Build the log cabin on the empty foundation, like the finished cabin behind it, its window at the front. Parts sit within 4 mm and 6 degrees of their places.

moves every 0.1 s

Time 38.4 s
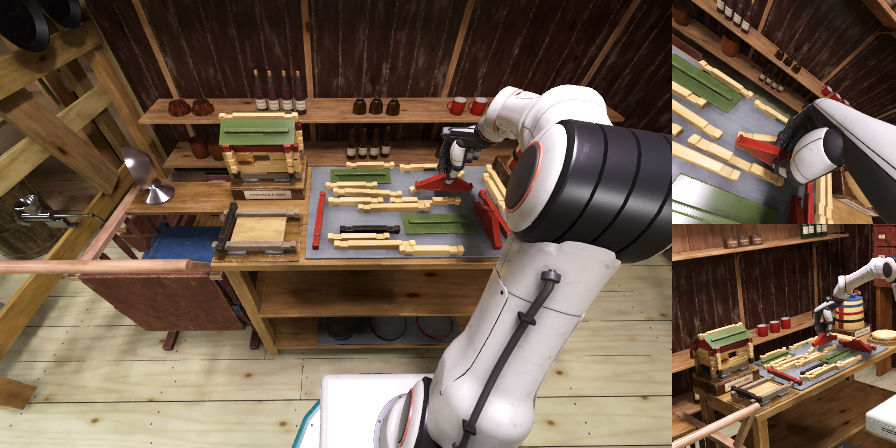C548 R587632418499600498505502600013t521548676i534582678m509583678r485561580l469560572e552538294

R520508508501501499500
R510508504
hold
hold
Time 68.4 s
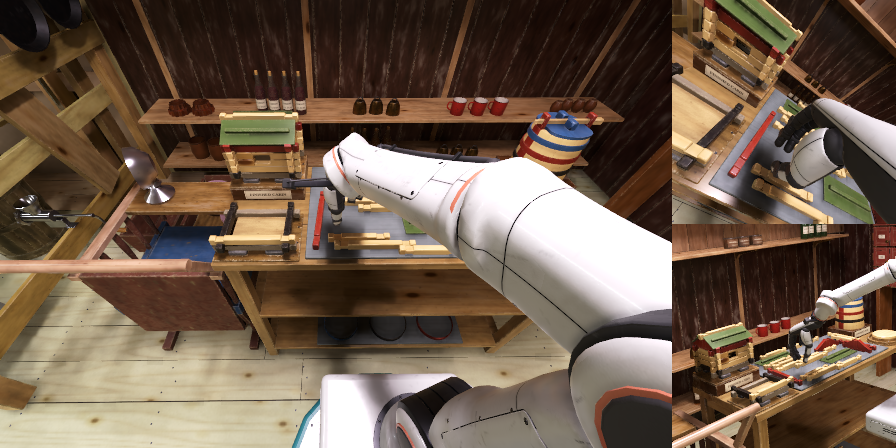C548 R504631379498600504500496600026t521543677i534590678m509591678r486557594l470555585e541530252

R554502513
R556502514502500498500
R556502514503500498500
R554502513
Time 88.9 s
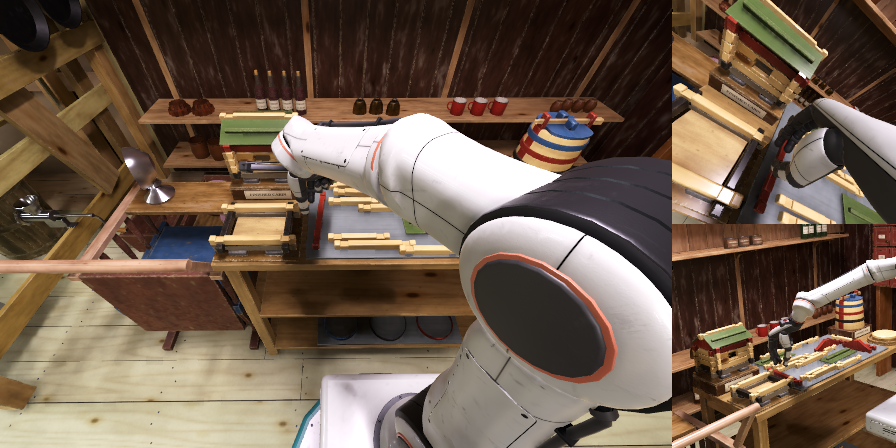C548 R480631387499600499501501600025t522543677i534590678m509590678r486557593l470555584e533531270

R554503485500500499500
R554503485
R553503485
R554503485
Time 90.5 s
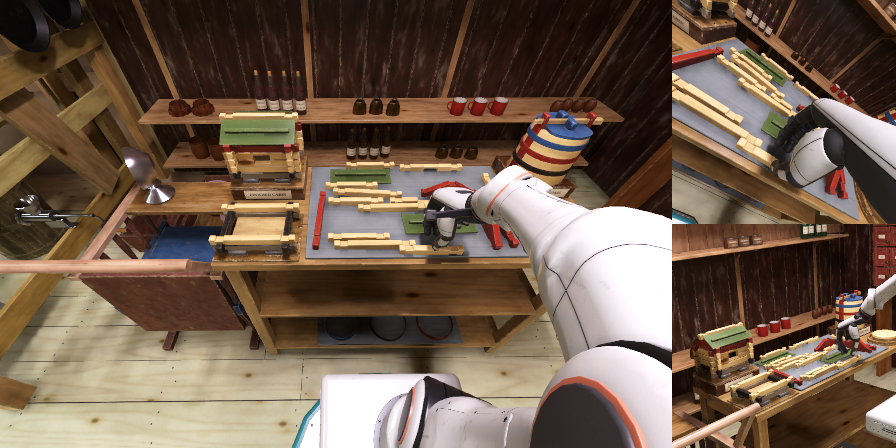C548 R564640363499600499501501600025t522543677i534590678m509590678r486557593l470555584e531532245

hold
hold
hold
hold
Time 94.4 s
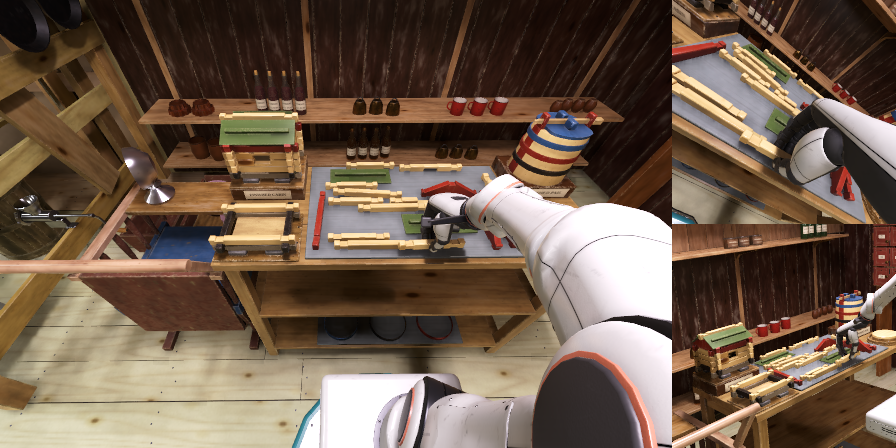C548 R561643364500600499500501600013t521549676i533583678m509584677r486559580l469559573e532531246

R456485505500495500500
R449489505500491501500
R447492505500488501500
R448493506500485501500
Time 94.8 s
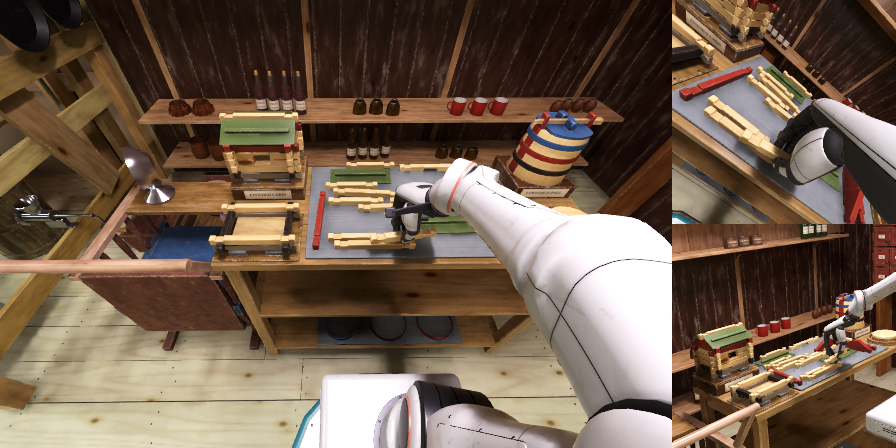C548 R541637367501600499488501599013t521549676i533583678m509584677r486560579l469559572e535532241

R452494506500483502500
R455494505500482502500
R455493505500481502500
R455494504500481502500
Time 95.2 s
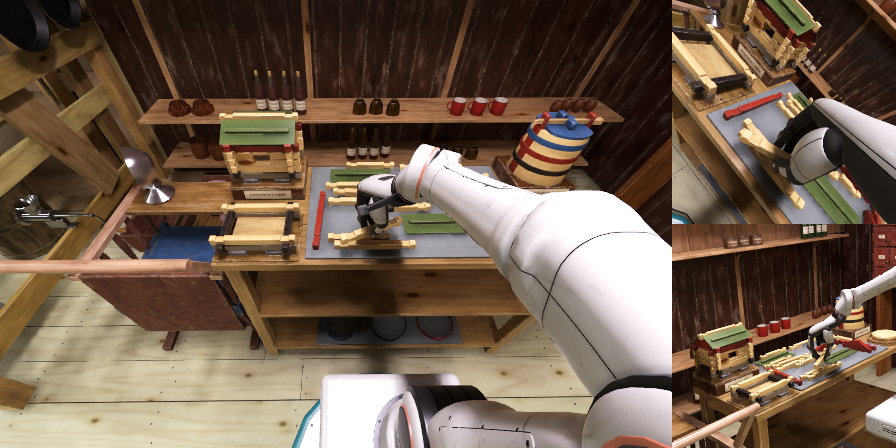C548 R523635369502600499466501594013t521549676i533583678m509584677r486560579l469559572e538531245

R456494505500481502500
R456494505500481502500
R456494505500481502500
R456494505500481502500
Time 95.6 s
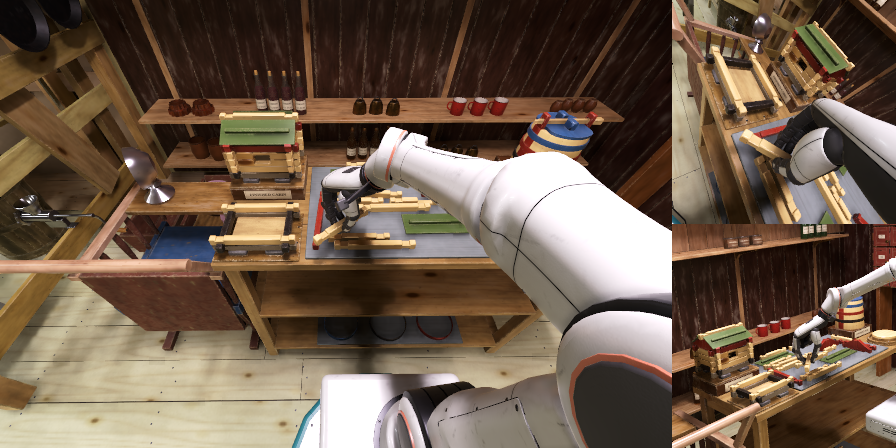C548 R502632371502600499438502578013t521549676i533583678m509584677r486560579l469559572e539530254

R457494505500482503500
R457494505500482503500
R458494505500482502500
R457494505500481502500
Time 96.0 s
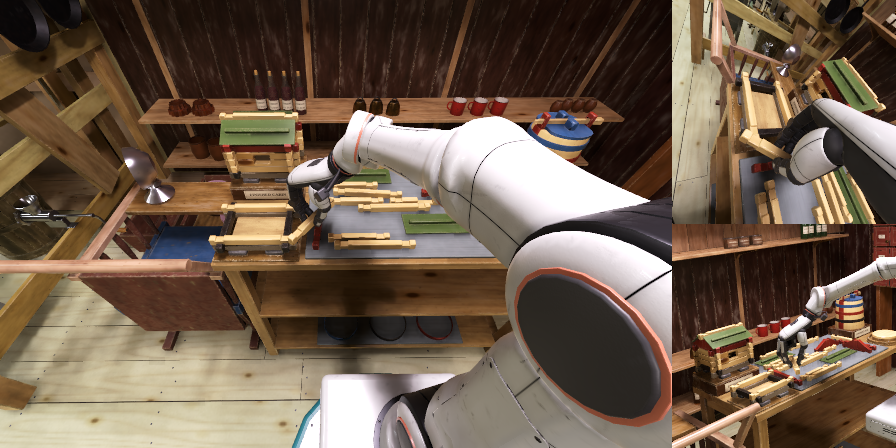C548 R483630374501600499419502559013t521549676i533583678m509584677r486560579l469559572e537530265

R457494505500481502500
R457494505500481502500
R458494505500482502500
R457493505500482502500
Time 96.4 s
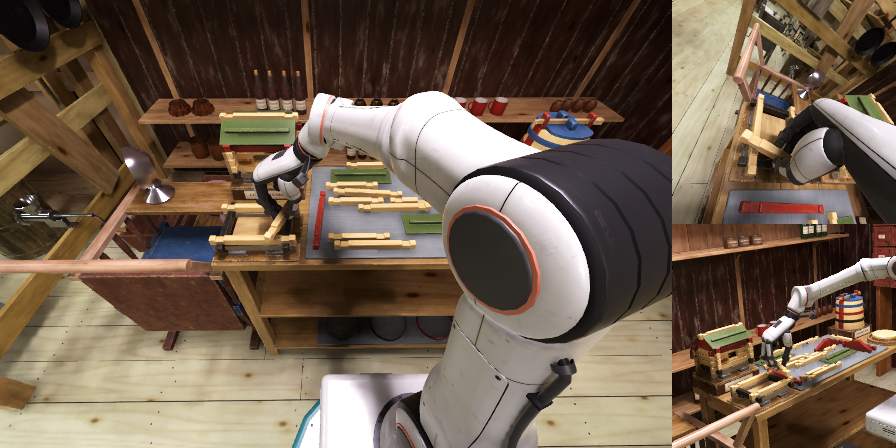C548 R464627376501600499406502534013t521549676i533583678m509584677r486560579l469559572e531532278

R453493505501483502500
R450493505500484502500
R448495506500486502500
R448498506500490502500
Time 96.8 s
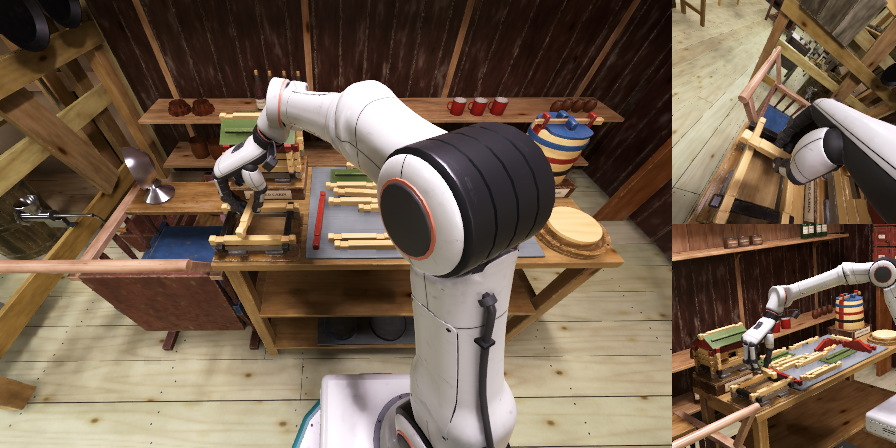C548 R442624378501600499400501510013t521549676i533583678m509584677r486560579l469559572e522538292

R454505505500494502500
R461512504500497502500
R477518503501499502500
R491518501
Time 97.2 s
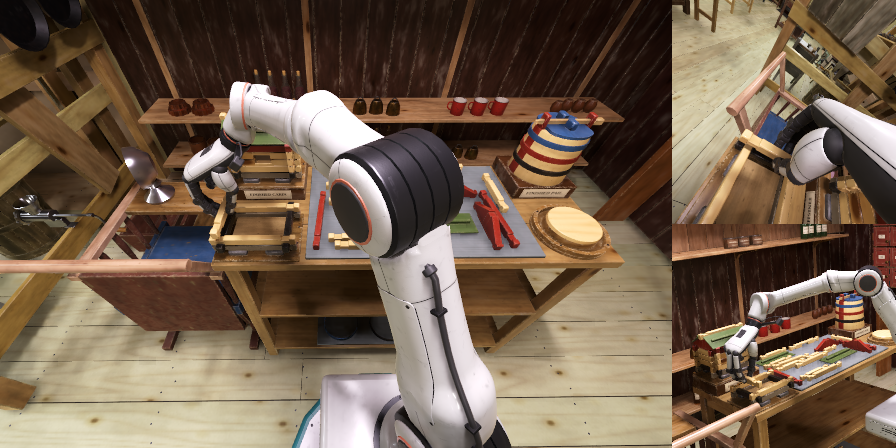C548 R426629380501600499400501503013t521549676i533583678m509584677r486560579l469559572e513544300

R498510500
R501503500
hold
hold
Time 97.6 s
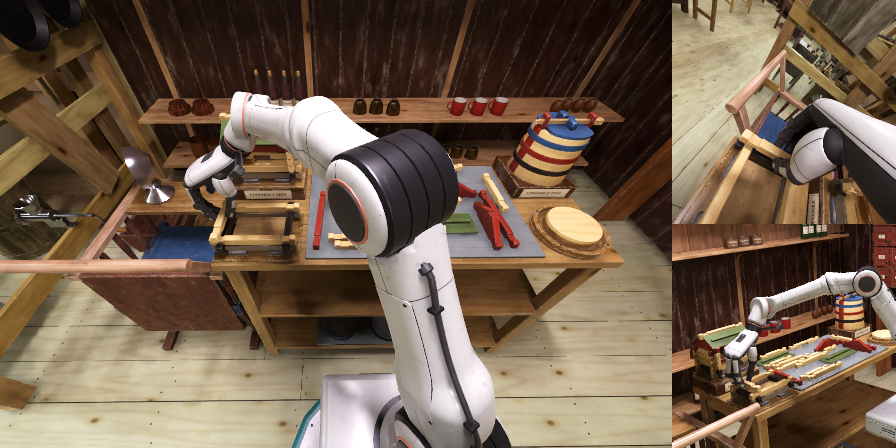C548 R425632380500600499400500504013t521549676i533583678m509584677r486560579l469559572e513544300

hold
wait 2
R502498499
hold
hold
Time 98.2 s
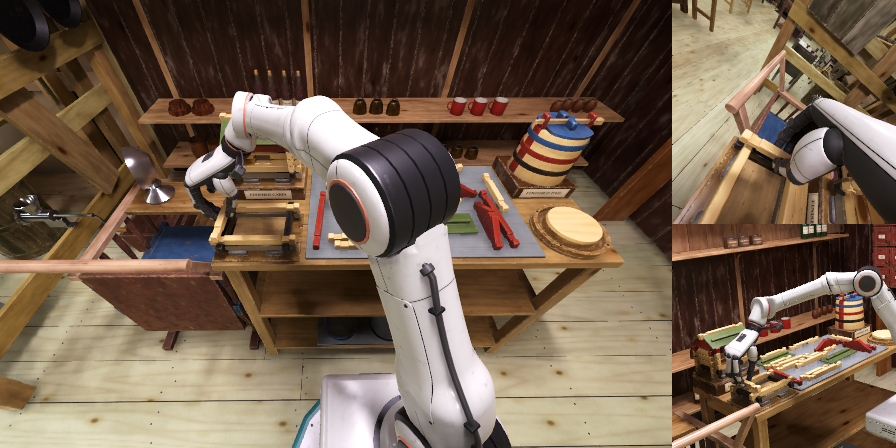C548 R425632381500600499400500504013t521549676i533583678m509584677r486560579l469559572e513544300

hold
R501503498
R500506498
R500508498
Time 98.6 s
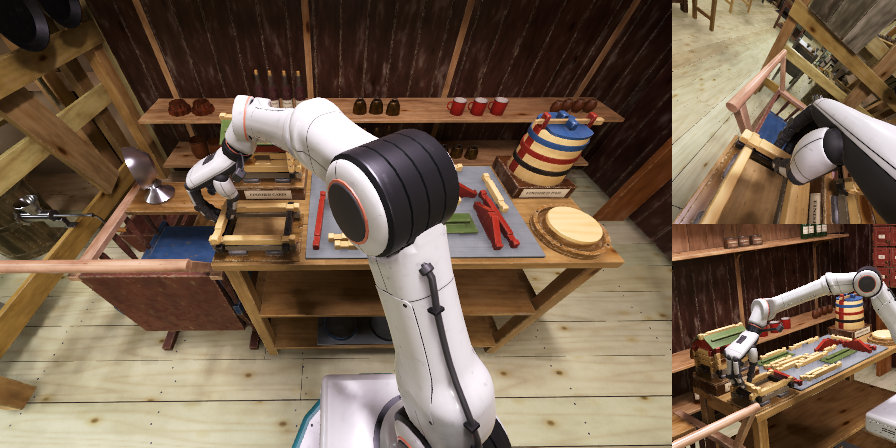C548 R425634380500600499400500504013t521549676i533583678m509584677r486560579l469559572e513544300

R501508499
R501507499
R501505499500499501500
R501502499
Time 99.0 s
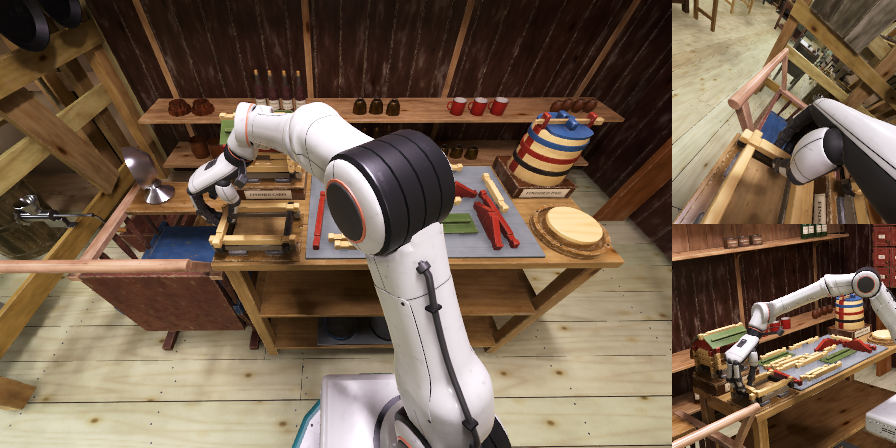C548 R425637380499600499400499503013t521549676i533583678m509584677r486560579l469559572e512545301

R501500500500500500500
hold
R501500499
Rt502513496i499493498m500494498r499501500
Rt501505499i500498499m500498499r500501500
R500500499t500499500i500501500m500501500r500499500
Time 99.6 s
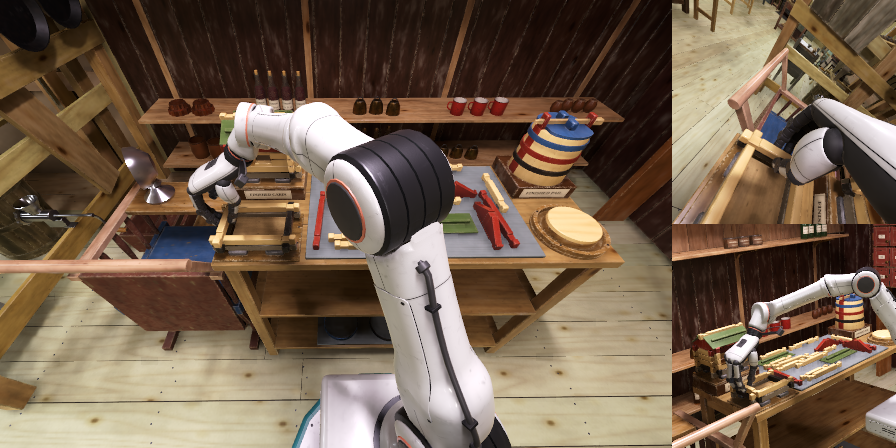C548 R425637380499600499400499503014t521549677i534583678m509584677r486561580l469559572e512545301

Rt500499500i500501500m500501500r500499500
Rt500498500i500502500m500502500
Rt500498500i500503500m500503500
Rt500495500i500506500m500505500r500500502l500499502
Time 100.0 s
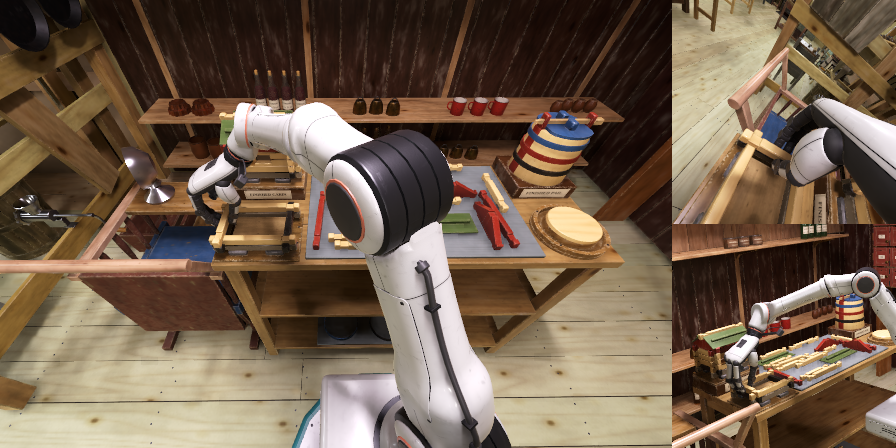C548 R425638380499600499400499503020t521546677i534586678m509587677r486560580l469559573e512545301

Rt500496500r500497504l500500504
Rr500498508l501497507
R501497499r500499506l501499504
R501488499r500500504l501498506
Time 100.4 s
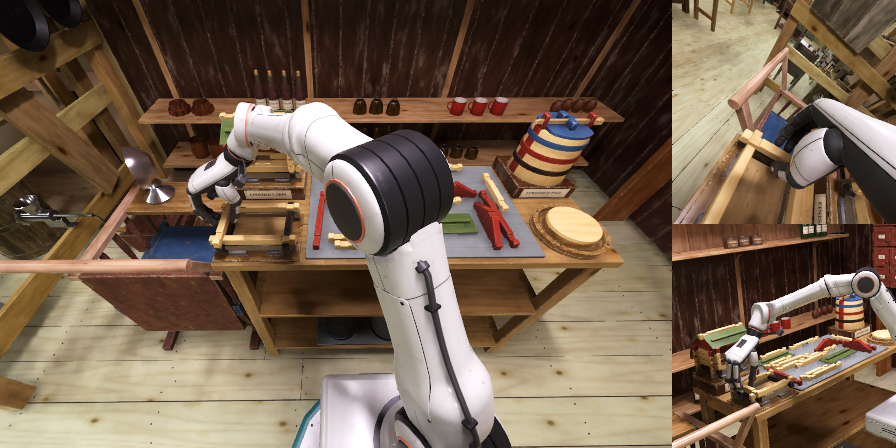C548 R425637380499600499400499503027t521542677i534590678m509590678r486557587l469557579e512545301

R504479499500501500500r500500503l501498504
R518475501500502500500r500500503l501498504
R534479503500503500500r500500503l500500502
R547488506500507501500r500500503l500500502
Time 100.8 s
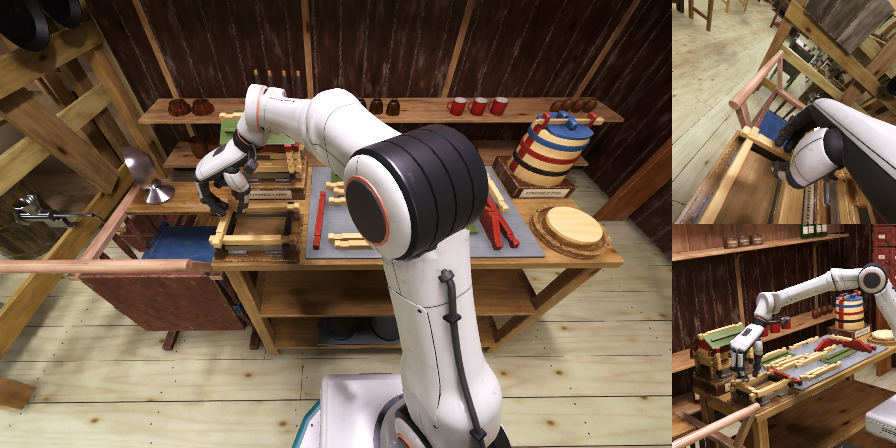C548 R435628381499600500400499507027t521542677i534591678m509590678r486557591l469555584e517541297

R551498507500511501500r500500503
R550502507500514501500
R547502508500517501500
R543503508500518501500
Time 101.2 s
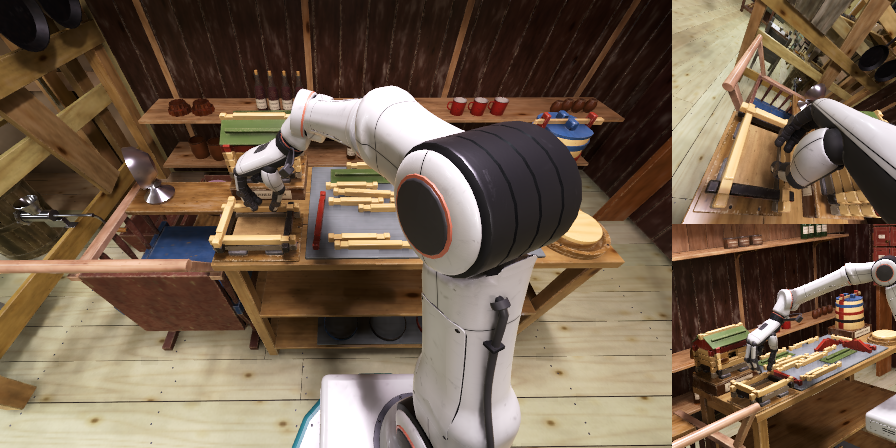C548 R453629384496600500404496527027t521542677i534591678m509590678r486557594l470555585e526536289

R540503508501518501500
R538503509501518501500
R537502510501518501500
R537502512502519500500
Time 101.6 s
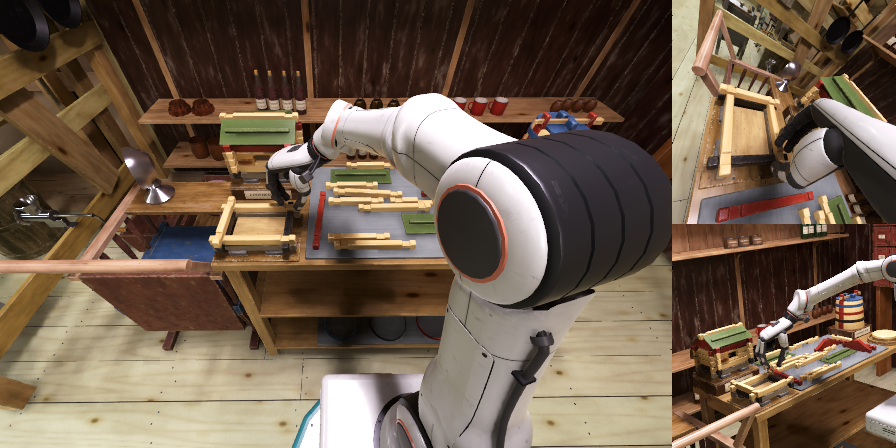C548 R471630389493600503417493555027t521542677i534591678m509590678r486557594l470555585e532533281

R535502513502518500500
R536503515502518501500
R535503517502518501500
R534502518502519500500
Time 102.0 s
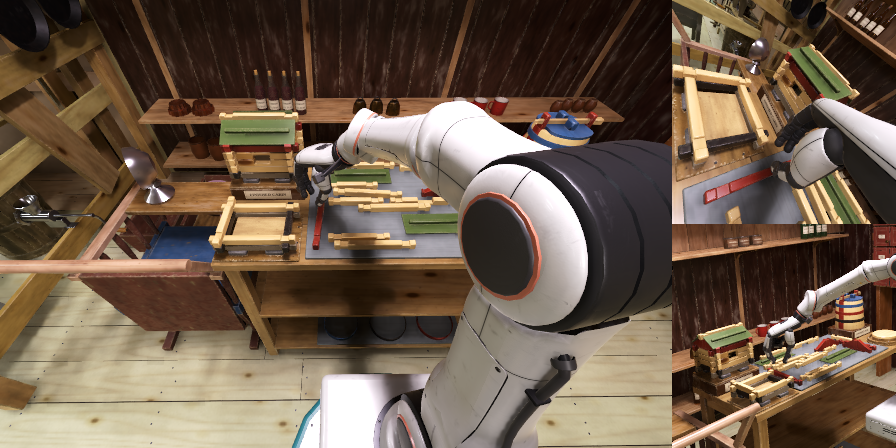C548 R487632397493599507435490576027t521542677i534591678m509590678r486557594l470555585e535532277

R532502519502519500500
R532503521502518500500
R531503522502518500500
R529503523503518499500
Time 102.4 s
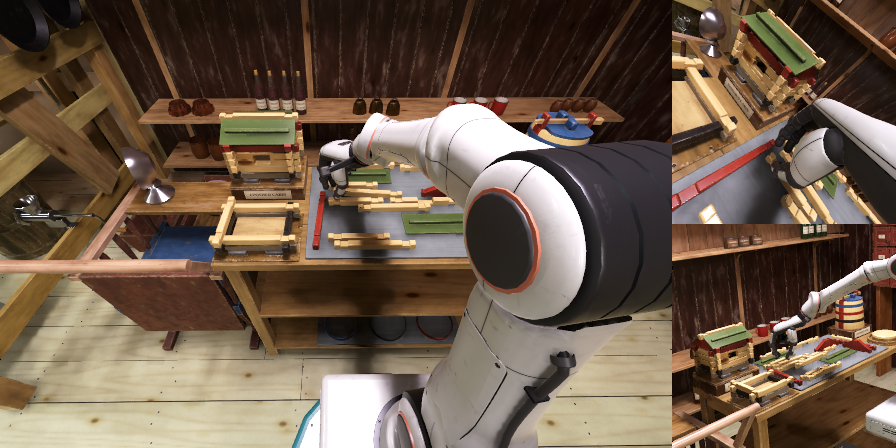C548 R500633406494599511459488590027t521542677i534591678m509590678r486557594l470555585e536532278

R528502524503518499500
R526502524503517499500
R525503523503516499500
R527503528503516499500
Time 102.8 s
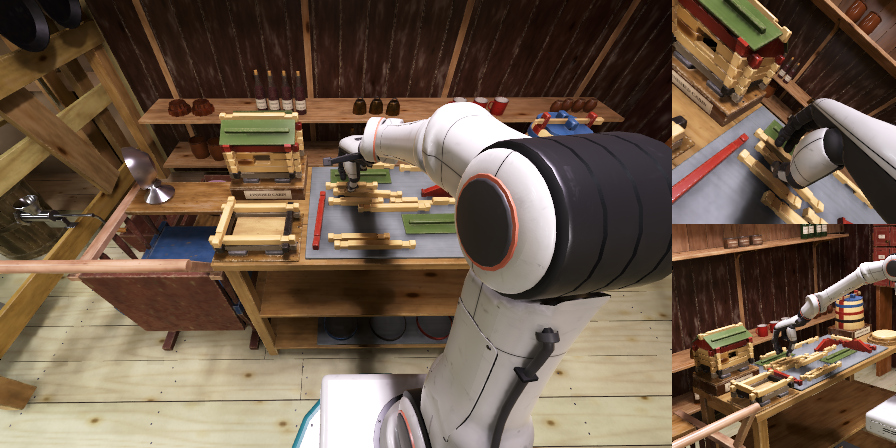C548 R511634415497599514480485597027t521542677i534591678m509590678r486557594l470555585e536533282

R530503534503515500500
R532504537502513499500
R532505536502509499500
R526507529502505499500
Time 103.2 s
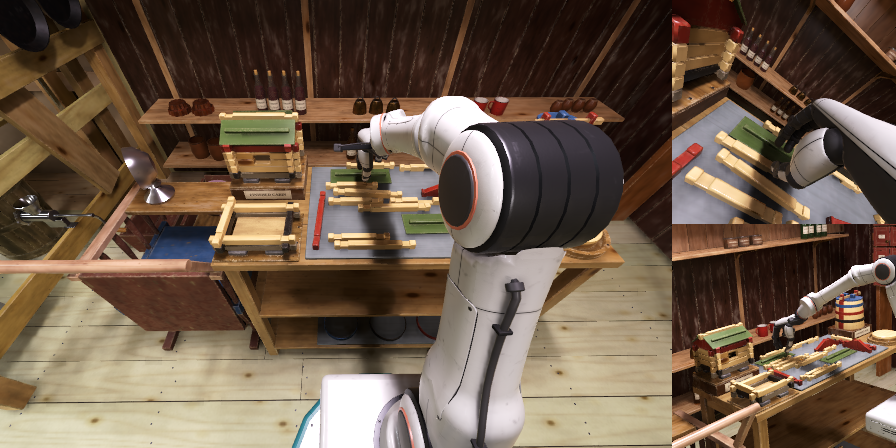C548 R525637432500599517500483599027t521542677i534591678m509590678r486557594l470555585e536537293

R518509519
R509507510
R504503504
hold
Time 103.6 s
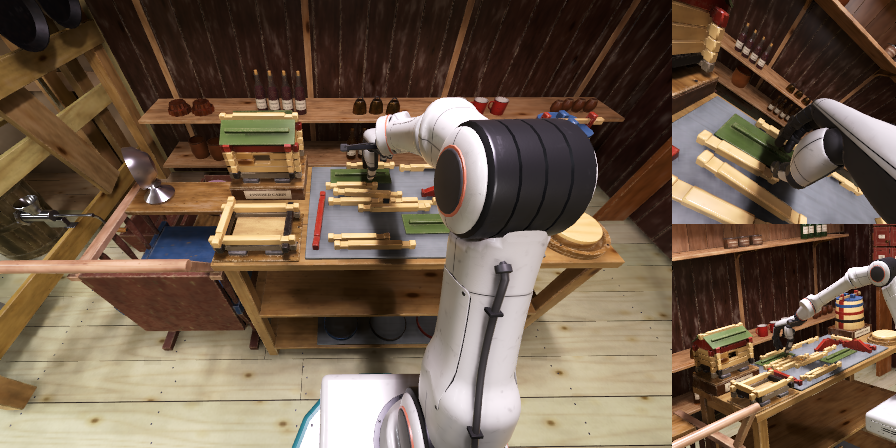C548 R529640436500598517500483598027t521542677i534591678m509590678r486557594l470555585e537539298

hold
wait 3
R500499499
hold
hold
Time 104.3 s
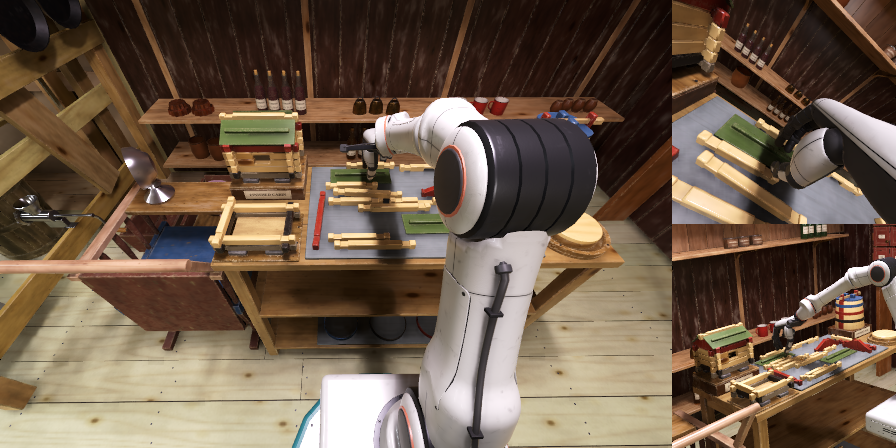C548 R529640436501598518500482598027t521542677i534591678m509590678r486557594l470555585e537539298

R500498499
R500493499
R501490499500501500500
R501496499
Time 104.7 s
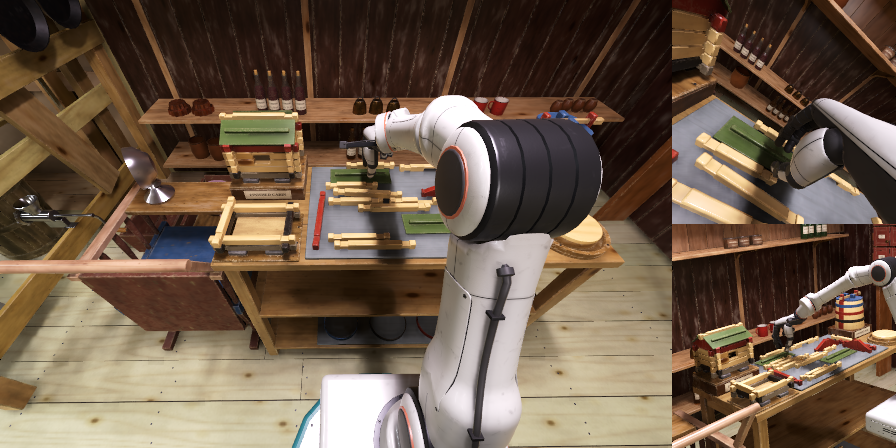C548 R529637436501598518501482598027t521542677i534591678m509590678r486557594l470555585e537538297

R501506500
R501513500
R501514499
R500510499500500501500
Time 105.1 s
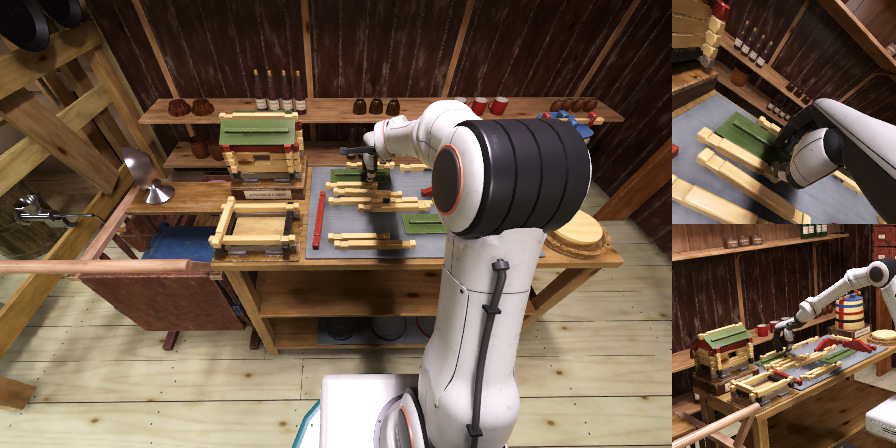C548 R529643436501598517501483598027t521542677i534591678m509590678r486557594l470555585e537539299

R501507499
R504504499
R507501499
R511499499
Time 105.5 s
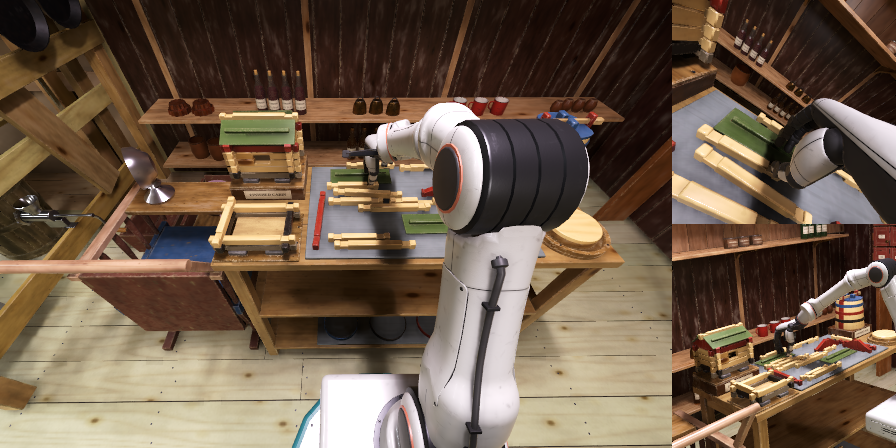C548 R530645436500598517501483598027t521542677i534591678m509590678r486557594l470555585e537540300

R515499499
R522499499
R526498500
R528498500
